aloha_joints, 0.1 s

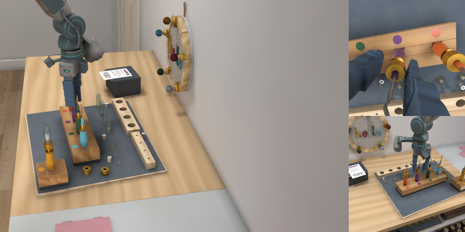R joints -35 37 109 -1 33 47, 460 294 132, 0 0 -100, 22 98 0, 34. Torso joints 249. Base. Camera 625 -1000 822, 11 86 -51, 99 -10 4
[-0.602, 0.653, 1.906, -0.010, 0.577, 0.829, 0.37, 0.249, 0.000, 0.000, 0.000]

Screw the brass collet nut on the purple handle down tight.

[-0.611, 0.646, 1.925, -0.008, 0.565, 0.347, 0.37, 0.249, 0.000, 0.000, 0.000]
